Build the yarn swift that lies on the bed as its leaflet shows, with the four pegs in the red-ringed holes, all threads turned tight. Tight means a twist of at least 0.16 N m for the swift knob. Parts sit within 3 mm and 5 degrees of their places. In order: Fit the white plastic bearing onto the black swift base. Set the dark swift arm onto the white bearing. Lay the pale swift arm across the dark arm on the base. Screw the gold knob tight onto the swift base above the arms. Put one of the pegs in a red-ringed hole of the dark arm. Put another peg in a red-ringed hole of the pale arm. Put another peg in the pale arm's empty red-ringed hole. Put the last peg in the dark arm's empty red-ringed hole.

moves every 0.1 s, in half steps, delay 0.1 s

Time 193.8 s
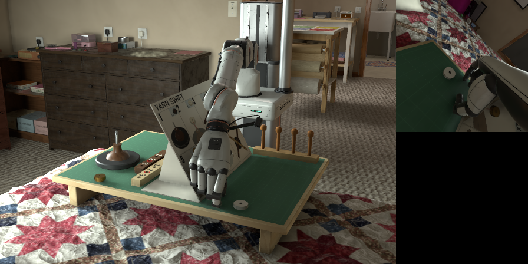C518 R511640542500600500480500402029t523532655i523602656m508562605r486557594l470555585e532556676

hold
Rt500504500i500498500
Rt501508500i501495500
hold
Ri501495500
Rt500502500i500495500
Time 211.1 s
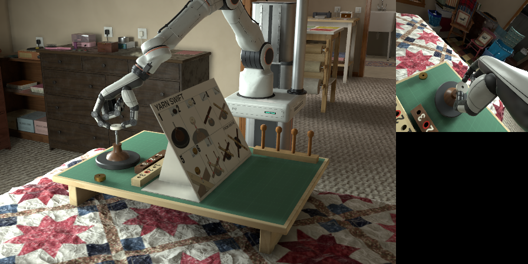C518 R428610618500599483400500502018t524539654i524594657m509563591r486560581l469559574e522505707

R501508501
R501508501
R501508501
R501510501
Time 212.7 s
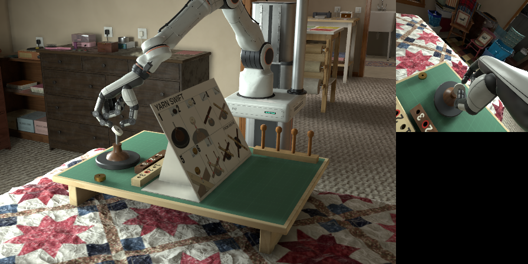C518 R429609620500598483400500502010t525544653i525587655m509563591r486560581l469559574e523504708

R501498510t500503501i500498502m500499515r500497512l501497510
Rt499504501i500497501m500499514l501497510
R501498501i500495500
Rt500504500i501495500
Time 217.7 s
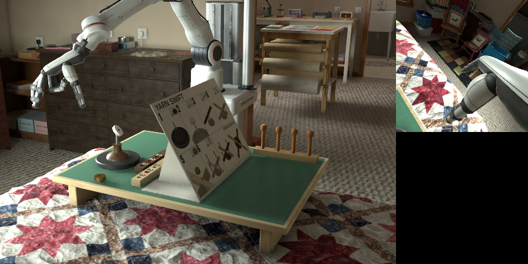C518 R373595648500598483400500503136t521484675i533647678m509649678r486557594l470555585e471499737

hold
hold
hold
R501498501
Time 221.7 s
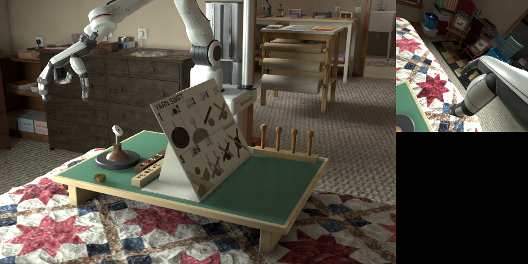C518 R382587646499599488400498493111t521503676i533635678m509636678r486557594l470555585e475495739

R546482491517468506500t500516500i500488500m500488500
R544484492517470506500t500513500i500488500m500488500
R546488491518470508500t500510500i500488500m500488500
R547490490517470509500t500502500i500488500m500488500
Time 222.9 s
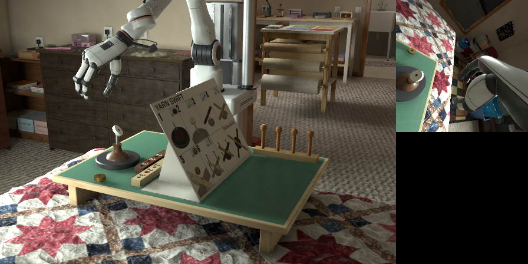C518 R411584639471594518429491430059t522527676i534608678m509608678r486557593l470555584e490489743

R542512481515472513500i500502500l500500501
R542514484515472513500m500505501
R541516482515470513500
R541516482513470515500
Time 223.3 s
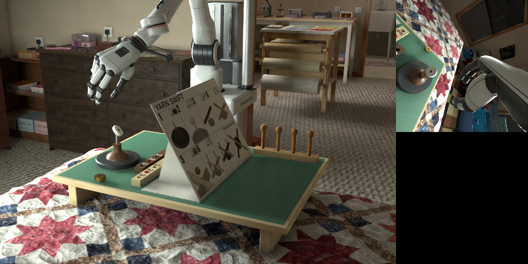C518 R419586635456587521447493415061t521526676i533608678m509608678r486557594l470555584e493489742

R539518481513472515500
R539518481511470515500
R536520481511470515500
R538522479508470515500
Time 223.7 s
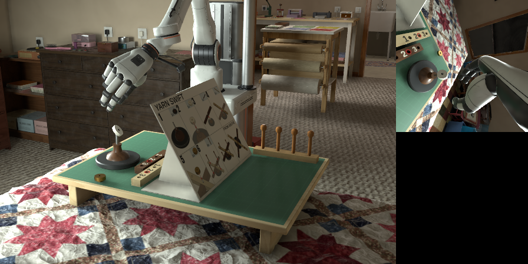C518 R427590630441579517468497405062t521525676i533608678m509608678r486557594l470555584e496489740

R542528475506472513500
R544532471505476512500
R538534468504482507500
R527534473503492503500
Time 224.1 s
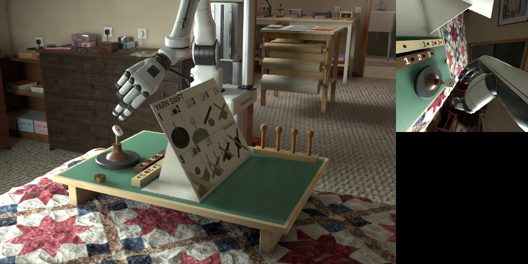C518 R436597623431572509488501401062t521525676i533608678m509608678r486557594l470555584e498491737

R508524485
R493516498
R488508505
hold
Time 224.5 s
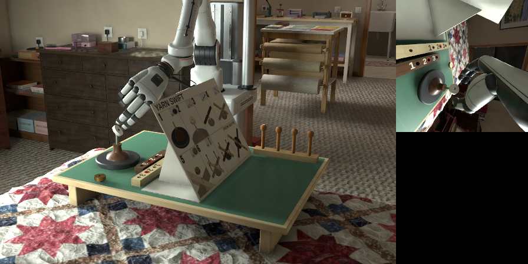C518 R437602620430571509489502401062t521525676i533608678m509608678r486557594l470555584e498494732

hold
hold
hold
R496510498500500503500t500505500i500496500m500495500
R492522494501500507500
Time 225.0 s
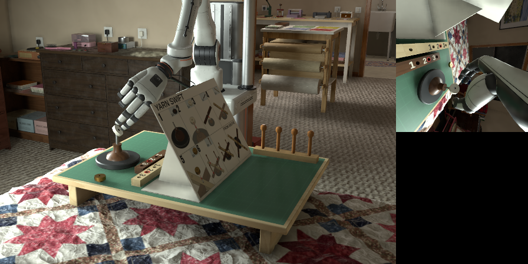C518 R437602620431572508490501401062t521525676i533608678m509608678r486557594l470555584e498494732

R485528495502500509500i500496500
R482526498501500507500t500507499i500497500m500497499r500500499l500500499
R482520501t500500501i500499500m500499500r500501500l501500500
R484514503t500505500i500498500m500497499r500500499l501500499
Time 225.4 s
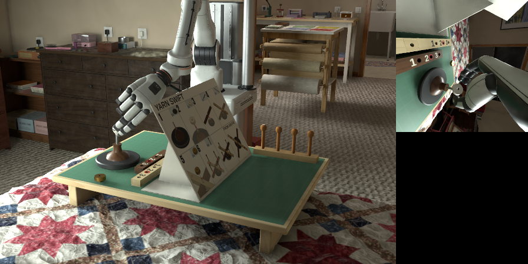C518 R433608619427568509489502401051t522531676i533604678m509603678r486557594l470555584e497497727

R490506504t500497500i501500500m500501500r500500501l501500501
Rt500498500
Ri500501500
hold
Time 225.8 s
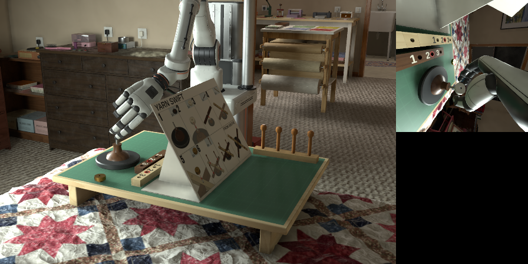C518 R431610619427568509489502401050t521531676i534603678m509603677r486557594l470555585e495498726

Rt500502500i499498500m500498500
Rt500508500i500492500m500492500
Rt500512500i500489500m500489500r500500499
Rt500511500i500489500m500489500
Rt500499500i499500500m500501500
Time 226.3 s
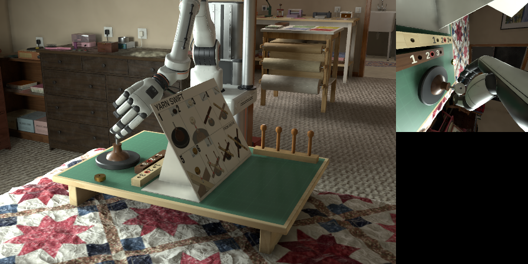C518 R431610619427568509489502401038t521537677i534596678m509596678r486557594l470555585e495498726

Rt500501499i500500499m500500499r500500498l500500498
Rt501506498i500499499m500498499r500500496l500500496
Rt501512498i500494499m500494499r500500496l501500496
Rm500494499r500500496l501501496
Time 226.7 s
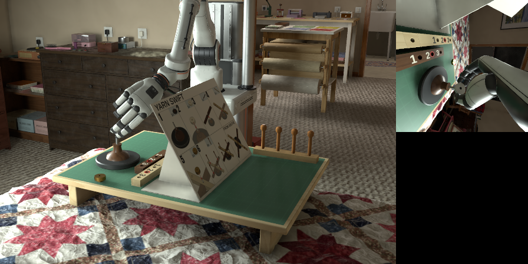C518 R431610619427568509489502401033t522540676i534594677m509595677r486557592l470555583e495498726

Rt500509498r500500496l501501496
Rt500509498i499494499m500494498r500500496
Rr500501496l500501497
Ri499495499r500501496l500501497
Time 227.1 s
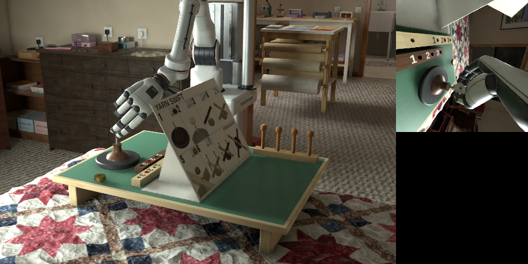C518 R431610619427568509489502401031t522541676i534592678m509594678r486557587l470556578e495498726

Rt500506499i499497500m500496499r500501496l500501497
Ri500497499r499501496l500501497
Rl500501497
R497498503r499502498l500501498
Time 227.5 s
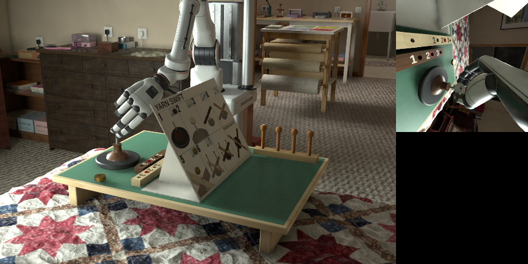C518 R431610619427568509489502401031t521541677i533592678m509594678r486558582l470558574e496498726

hold
hold
R503484503r500502499l500501500
R508470503
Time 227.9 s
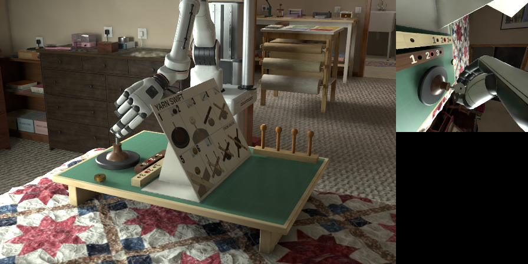C518 R431610619427568509489502401031t521540677i534592678m509593678r486559580l469559573e495498726

R514452501499500501500
R514444501497502500500
R503442506496506496500t501508498m500495498
R491446514495510491500
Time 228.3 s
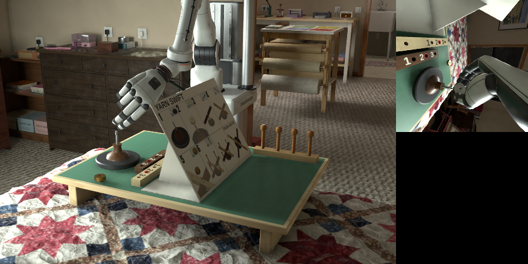C518 R434601618427567509489501401031t521540677i534592678m509593678r486561580l468560572e497495730

R485464513494516484500t501509498i499496499
R485482511495522480500
R485492508495526477500t501510497
R487494509494526478500
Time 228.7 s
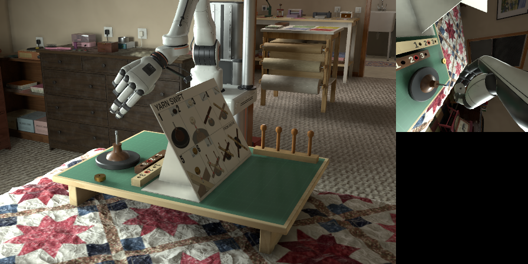C518 R432594621436575514478498403031t522541677i534592678m509593678r486561580l468560572e497492734

R485494511492526480500m499494498
R487498509491524478500i499495499
R485500508491526478500
R485502508491526481500
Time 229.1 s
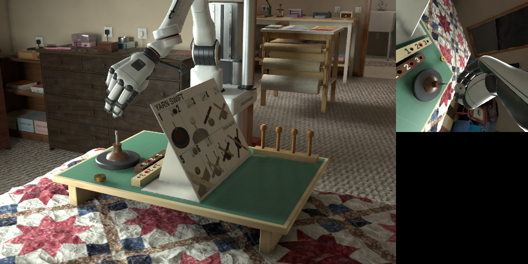C518 R430594622453586520459499409030t522541676i534592678m509593678r486561580l468560572e494493733

R487502506488526481500
R487504509488526481500t500508498i499496499m500496498
R488506508488526484500t500509498m500495498
R490508507488526484500t500506499i500497499m500496499
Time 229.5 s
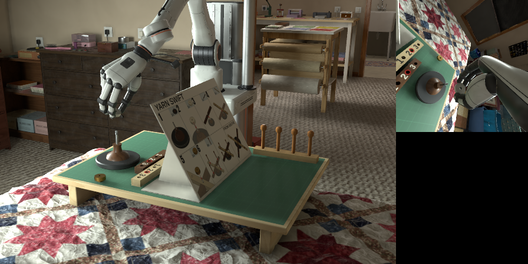C518 R428595624470593521441499419030t522541676i533592678m508593678r486561580l468560572e492495732

R490508507485526484500t500507499
R491510505484526485500t500508498i500496499
R494510505485524487500t501510498m500495498
R494510505485524487500t501511498i499496499
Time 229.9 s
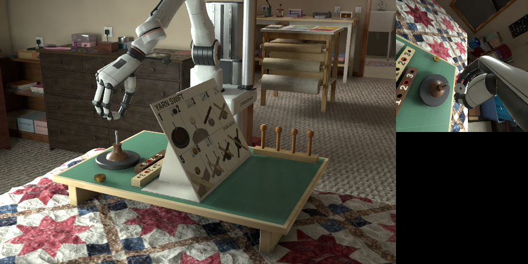C518 R427598624486598515426500433031t522540676i534592678m509593678r486561580l468560572e490495731

R494508505484524488500
R497510506486522491500
R498510504489516494500i499495499
R498512504490512495500
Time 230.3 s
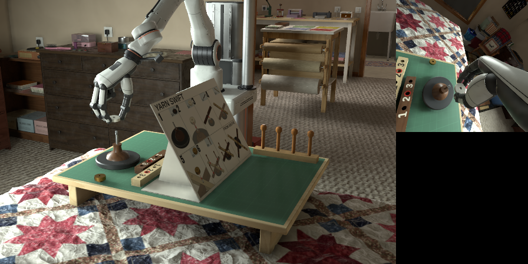C518 R426601625497600505415500447030t522541676i534592678m509593678r486561580l468560572e488495732

R498514504494508497500
R500514503
R500508500t500508498i500496499
Rt500506498i500497499m500496499
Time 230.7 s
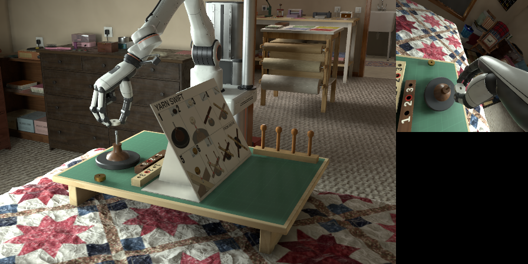C518 R426604625500600501412500452030t522541677i533592678m509593678r486561580l468560572e488496732

R500498503
hold
Rt500507499
hold
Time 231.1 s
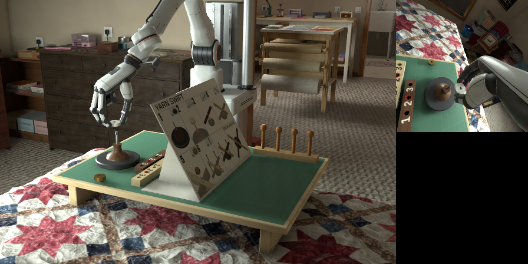C518 R426604625500600501412500452031t522540676i534592678m509593678r486561580l468560572e488496731

hold
R500498500497500500500
R502500496
R503500494499500499500
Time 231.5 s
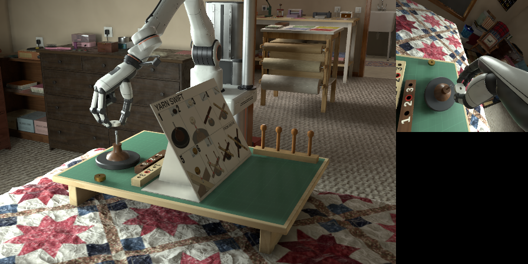C518 R426604624500600500412500452031t522540677i534592678m509593678r486561580l468560572e488496731

R505500493
R503500494499500499500
R503502494
R502502493499500499500
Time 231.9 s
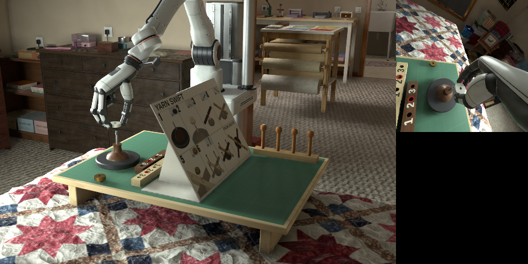C518 R427605622501600500412500452031t522540677i534592678m509593678r486561580l468560572e488496730

R503500492497500497500
R503500494
R503500494497500500500
R503500492497500500500
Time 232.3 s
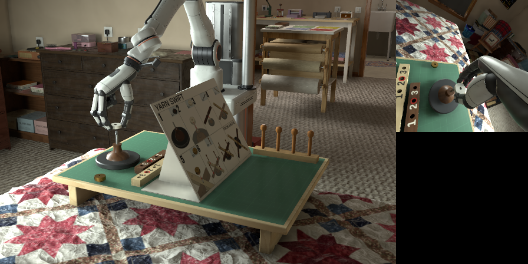C518 R428606621502600499412501452031t522540677i534592678m509593678r486561580l468560572e487497729

R503500492497500497500
R502502496
R500506500
R500508503
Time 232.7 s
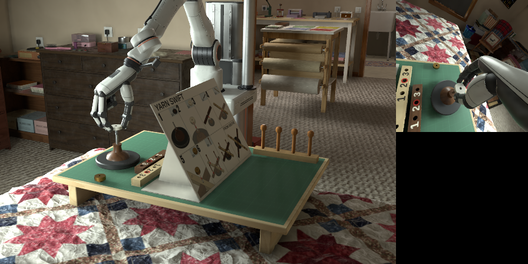C518 R428606619503600497412502452031t522540677i534592678m509593678r486561580l468560572e487498728

R500510503
R500508503
R500508503
R500508503
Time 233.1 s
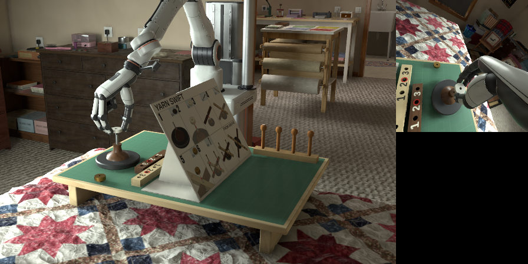C518 R428609619503600497412502452031t522540677i534592677m509593678r486561580l468560572e487499728

R500510503
R500508503
R500508503
R500508503
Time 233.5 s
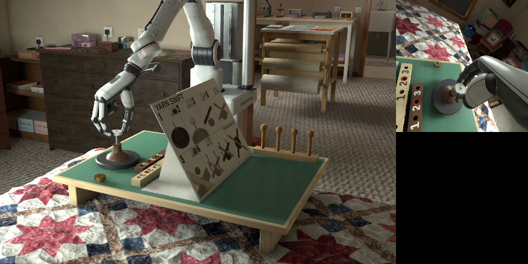C518 R428611619503600497412502452031t522540677i534592677m509593678r486561580l468560572e487499727

R500510503
R500510503
R499510501
R499508501
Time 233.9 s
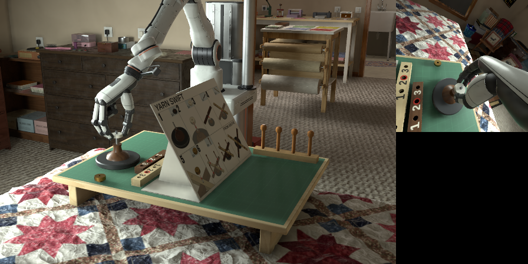C518 R428613619503600497412502452031t522540677i534592678m509593678r486561580l468560572e486500726

R500508503
R500508503
R500508503
R500510503
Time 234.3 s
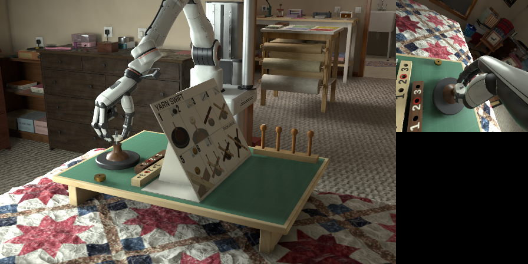C518 R428616619503600497412502452031t522540677i534592677m509593678r486561580l468560572e486501725

R500510503
R500510503
R500508503
R500508503
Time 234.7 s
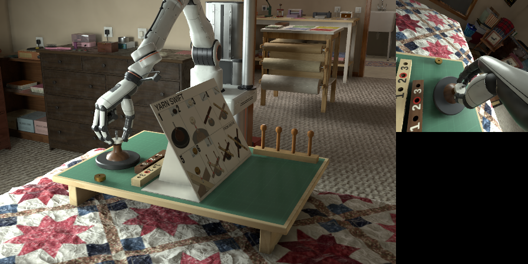C518 R428618619503600497412502452031t522540677i534592677m509593678r486561580l468560572e486502724

R499510501
R499510501
R500498503t500509498i499497500
Rt500510498m500496499
